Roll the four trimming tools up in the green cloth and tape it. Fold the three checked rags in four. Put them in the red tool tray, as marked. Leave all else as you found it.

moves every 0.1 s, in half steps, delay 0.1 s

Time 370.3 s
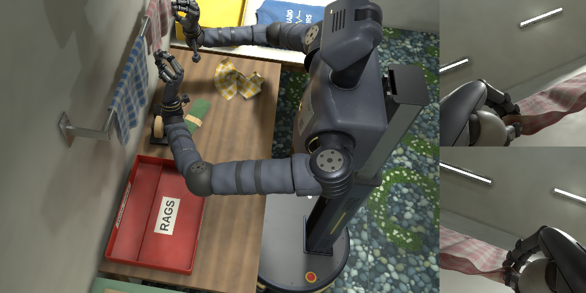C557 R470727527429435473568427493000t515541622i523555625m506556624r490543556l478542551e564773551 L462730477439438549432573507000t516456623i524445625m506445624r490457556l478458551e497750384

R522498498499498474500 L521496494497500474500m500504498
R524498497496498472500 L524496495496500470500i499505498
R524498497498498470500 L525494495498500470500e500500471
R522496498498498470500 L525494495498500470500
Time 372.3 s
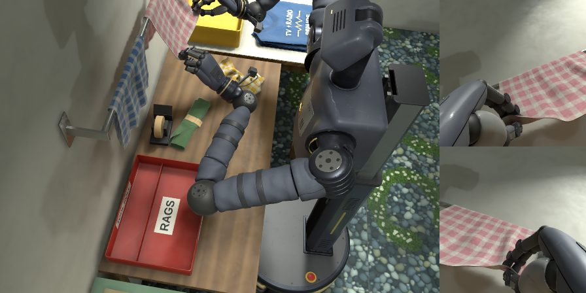C557 R489727525408523468475403503000t515541622i523555625m506555624r490543556l478542551e588683560 L482727473417524551526597497000t516457623i524445625m506445624r490457556l478458551e499755373

R518490500496500470500 L520488498496500472500
R516492499497500474500e532450457 L518490498497500474500
R512494500498498478500e539472472 L514492497498500478500
R508496500499498484500e536488485 L510496498499500484500
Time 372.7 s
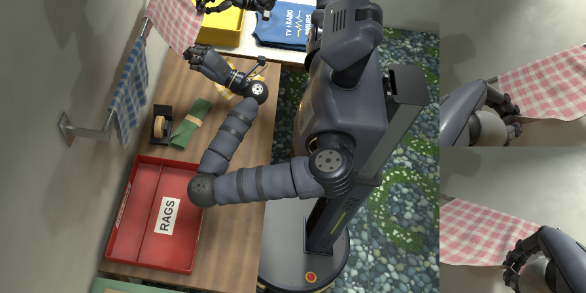C557 R493726524416543467453412505000t515541622i523555625m506555624r490543556l478542551e595668548 L487726472425543550547588495000t516457623i524445625m506445624r490457556l478458551e498754380

R506496501500500490500e525494491 L506496501498500490500
hold
hold
hold
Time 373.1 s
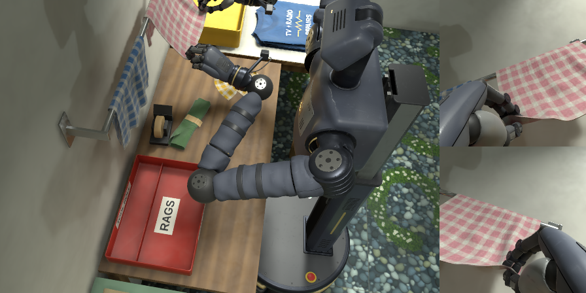C557 R495725524419548466448415505000t515541622i523555625m506555624r490543556l478542551e598667547 L488725472428548550552585494000t516457623i524445625m506445624r490457556l478458551e498754381

hold
L500500500
hold
hold
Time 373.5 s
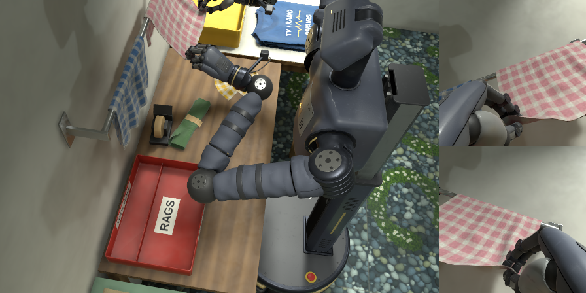C557 R495725524419548466448415505000t515541622i523555625m506555624r490543556l478542551e598667547 L488726472428548550552585494000t516457623i524445625m506445624r490457556l478458551e498754381

hold
hold
hold
hold
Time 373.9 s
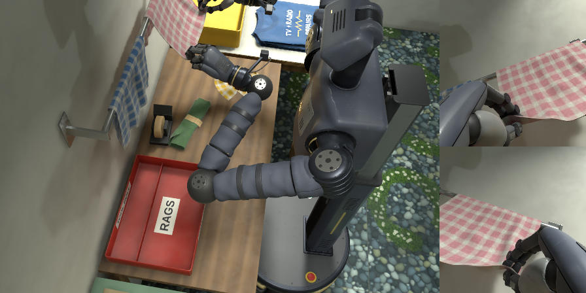C557 R495725524419548466448415505000t515541622i523555625m506555624r490543556l478542551e598667547 L488726472428548550552585494000t516457623i524445625m506445624r490457556l478458551e498754381

hold
hold
hold
hold
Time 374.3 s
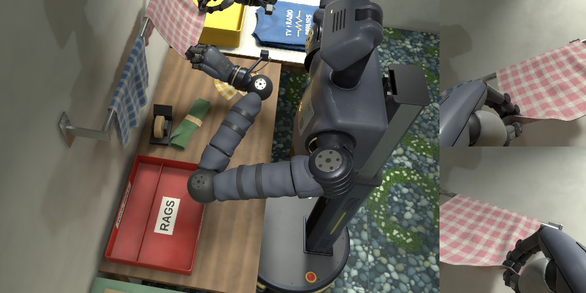C557 R495725524419548466448415505000t515541622i523555625m506555624r490543556l478542551e598667547 L488726472428548550552585494000t516457623i524445625m506445624r490457556l478458551e498754381

hold
hold
hold
hold
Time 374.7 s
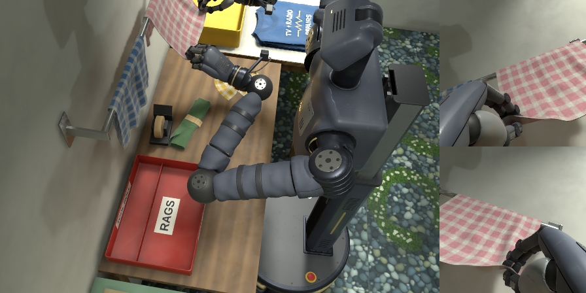C557 R495725524419548466448415505000t515541622i523555625m506555624r490543556l478542551e598667547 L488726472428548550552585494000t516457623i524445625m506445624r490457556l478458551e498754381

hold
hold
hold
B493500500
B479500500
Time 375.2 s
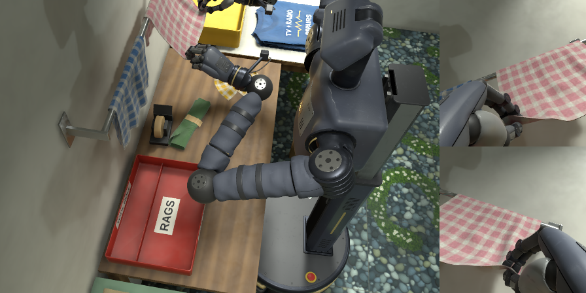C557 R495725524419548466448415505000t515541622i523555625m506555624r490543556l478542551e599667547 L488726472428548550552585494000t516457623i524445625m506445624r490457556l478458551e499754381

B464500500
B452500500
B444500499
B441500499
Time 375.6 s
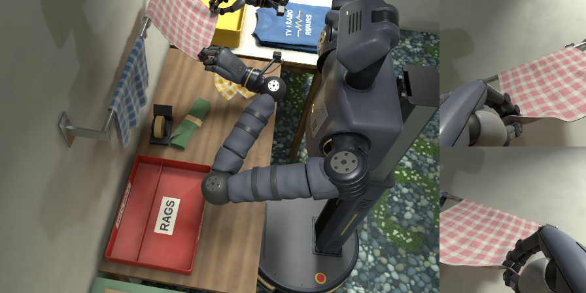C557 R507726523419548466448415505000t515541622i523555625m506555624r490543556l478542551e611667546 L500726471428548550553585494000t516457623i524445625m506445624r490457556l478458551e512754380

B444500499
B452500500
B464500500
B478500500
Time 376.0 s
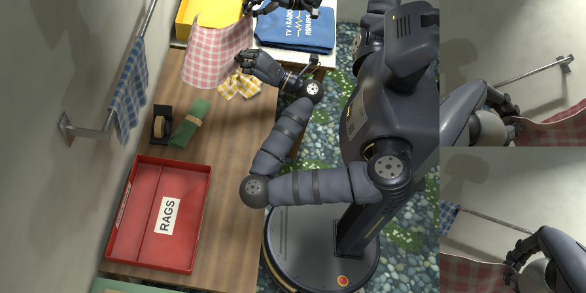C557 R534725520419547466448415505000t515541622i523555625m506555624r490543556l478542551e638667543 L527725468428548550552585494000t516457623i524445625m506445624r490457556l478458551e538754377

hold
hold
hold
hold
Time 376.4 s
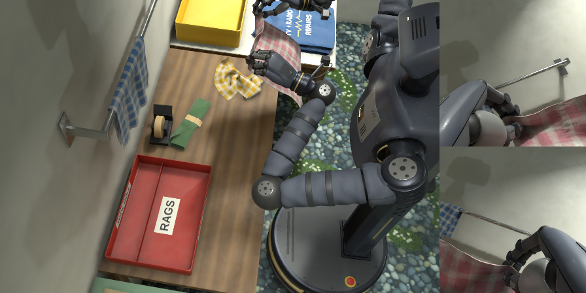C557 R537725520419548467448415505000t515541622i523555625m506555624r490543556l478542551e641667543 L530725468428548550552585494000t516457623i524445625m506445624r490457556l478458551e540754377

hold
hold
hold
hold
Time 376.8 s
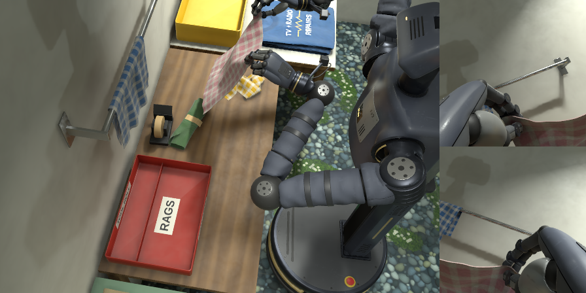C557 R537725520419548466448415505000t515541622i523555625m506555624r490543556l478542551e640667543 L530725468428548550552585494000t516457623i524445625m506445624r490457556l478458551e540754377

hold
hold
hold
hold
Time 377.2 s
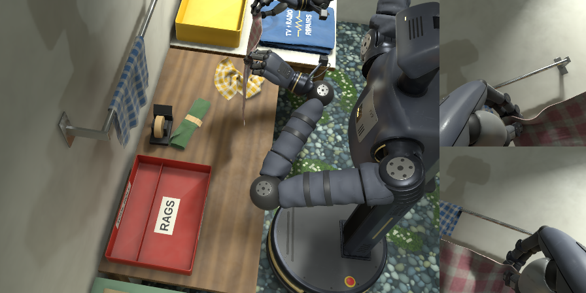C557 R537725520419548466448415505000t515541622i523555625m506555624r490543556l478542551e640667543 L530726468428548550552585494000t516457623i524445625m506445624r490457556l478458551e540754377

hold
hold
hold
hold
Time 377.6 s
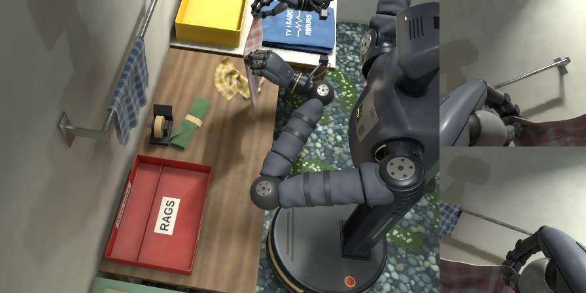C557 R537725520419548466448415505000t515541622i523555625m506555624r490543556l478542551e640667543 L530726468428548550552585494000t516457623i524445625m506445624r490457556l478458551e540754377

hold
hold
hold
hold
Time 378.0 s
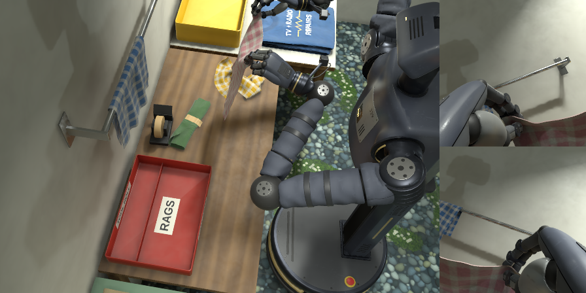C557 R537725520419548466448415505000t515541622i523555625m506555624r490543556l478542551e640667543 L530726468428548550552585494000t516457623i524445625m506445624r490457556l478458551e540754377

hold
hold
hold
hold
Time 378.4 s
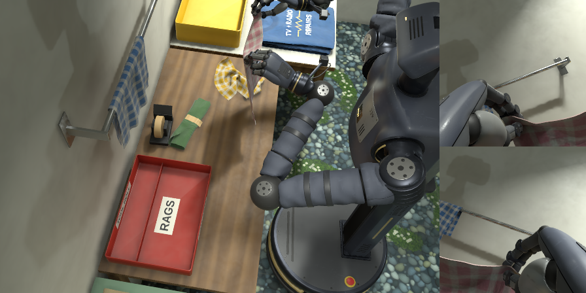C557 R537725520419548466448415505000t515541622i523555625m506555624r490543556l478542551e640667543 L530726468428548550552585494000t516457623i524445625m506445624r490457556l478458551e540754377

hold
hold
hold
hold
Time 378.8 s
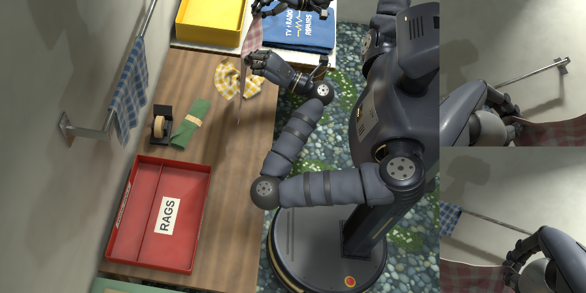C557 R537725520419548466448415505000t515541622i523555625m506555624r490543556l478542551e640667543 L530726468428548550552585494000t516457623i524445625m506445624r490457556l478458551e540754377

hold
hold
hold
hold
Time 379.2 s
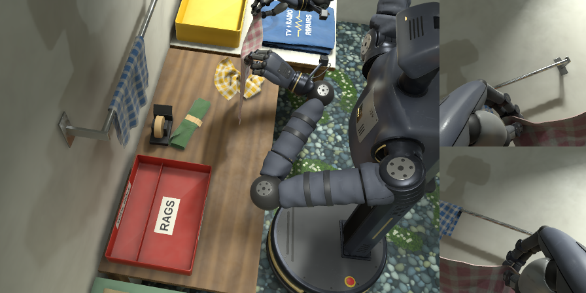C557 R537725520419548466448415505000t515541622i523555625m506555624r490543556l478542551e640667543 L530726468428548550552585494000t516457623i524445625m506445624r490457556l478458551e540754377

hold
hold
hold
hold
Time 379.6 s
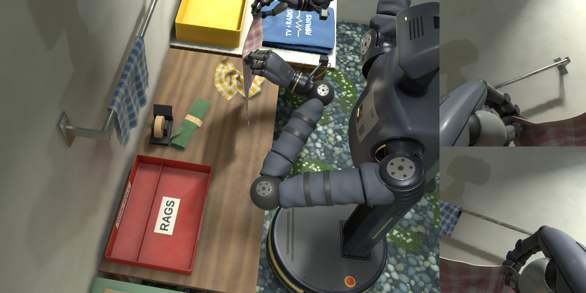C557 R537725520419548466448415505000t515541622i523555625m506555624r490543556l478542551e640667543 L530726468428548550552585494000t516457623i524445625m506445624r490457556l478458551e540754377

hold
hold
hold
hold
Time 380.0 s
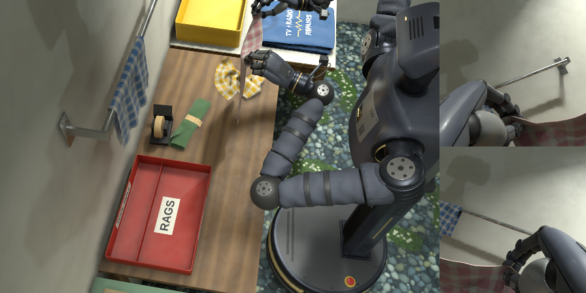C557 R537725520419548466448415505000t515541622i523555625m506555624r490543556l478542551e640667543 L530726468428548550552585494000t516457623i524445625m506445624r490457556l478458551e540754377

hold
hold
hold
hold
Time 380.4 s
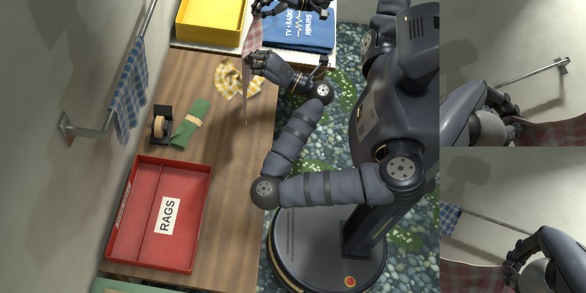C557 R537725520419548466448415505000t515541622i523555625m506555624r490543556l478542551e640667543 L530726468428548550552585494000t516457623i524445625m506445624r490457556l478458551e540754377

hold
hold
hold
hold
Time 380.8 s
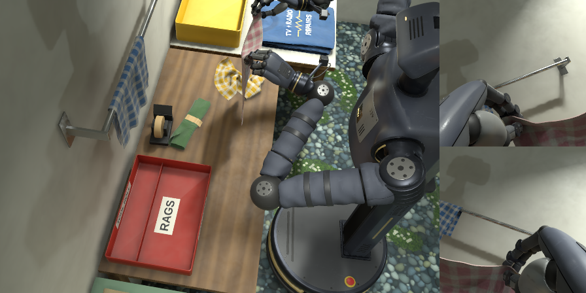C557 R537725520419548466448415505000t515541622i523555625m506555624r490543556l478542551e640667543 L530726468428548550552585494000t516457623i524445625m506445624r490457556l478458551e540754377

hold
hold
hold
hold
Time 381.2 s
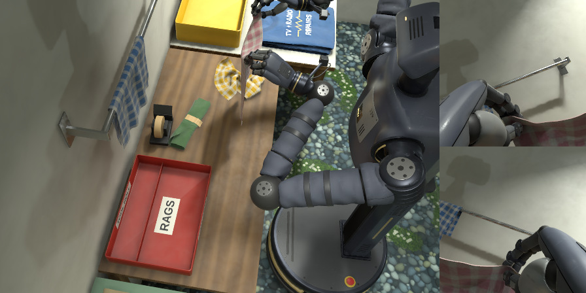C557 R537725520419548466448415505000t515541622i523555625m506555624r490543556l478542551e640667543 L530726468428548550552585494000t516457623i524445625m506445624r490457556l478458551e540754377

hold
hold
hold
hold
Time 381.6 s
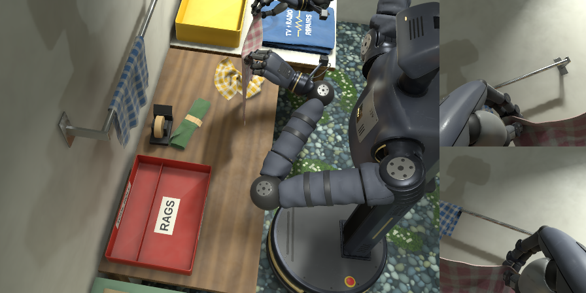C557 R537725520419548466448415505000t515541622i523555625m506555624r490543556l478542551e640667543 L530726468428548550552585494000t516457623i524445625m506445624r490457556l478458551e540754377

hold
hold
hold
hold
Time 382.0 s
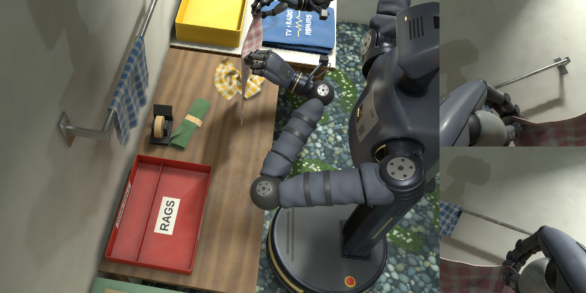C557 R537725520419548466448415505000t515541622i523555625m506555624r490543556l478542551e640667543 L530726468428548550552585494000t516457623i524445625m506445624r490457556l478458551e540754377

hold
B493500500
B478500500
B464500500
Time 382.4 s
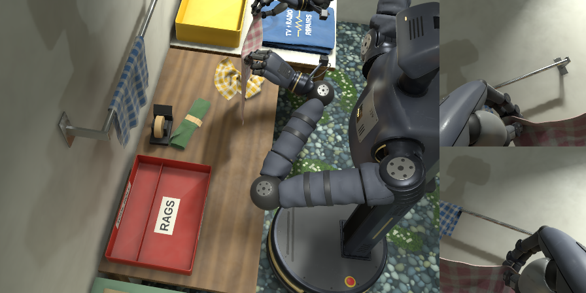C557 R537726520419548466448415505000t515541622i523555625m506555624r490543556l478542551e641667543 L530726468428548550553585494000t516457623i524445625m506445624r490457556l478458551e541754377

B459500500
B465500500
B480500500
hold
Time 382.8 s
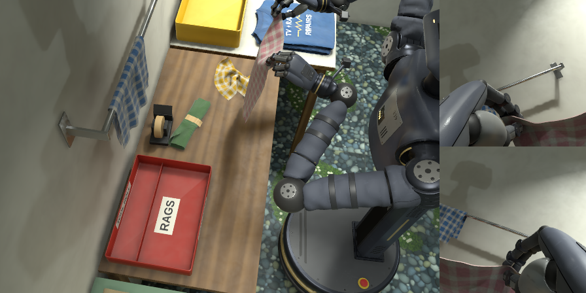C557 R555725518418547466448415505000t515541622i523555625m506555624r490543556l478542551e656667541 L548725466428548550552585494000t516457623i524445625m506445624r490457556l478458551e556754375

hold
hold
hold
hold
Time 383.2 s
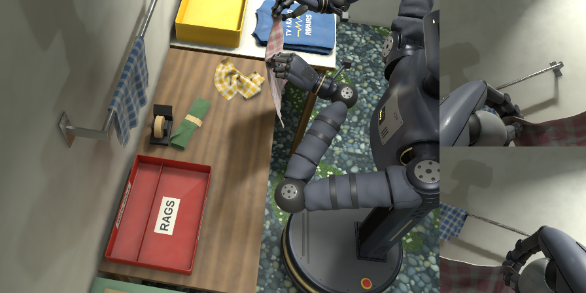C557 R553726518419548466447415505000t515541622i523555625m506555624r490543556l478542551e658667541 L546726466428549550553585494000t516457623i524445625m506445624r490457556l478458551e558754375

hold
hold
hold
hold
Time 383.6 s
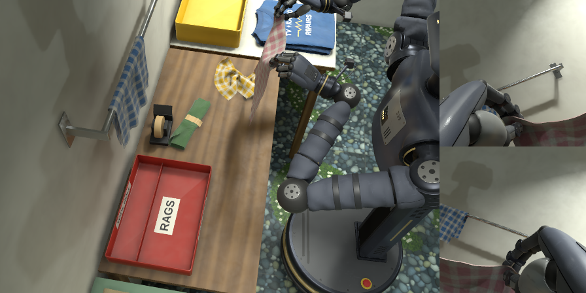C557 R554725518419548466448415505000t515541622i523555625m506555624r490543556l478542551e658667541 L547726466428548550552585494000t516457623i524445625m506445624r490457556l478458551e558754375

hold
hold
hold
hold
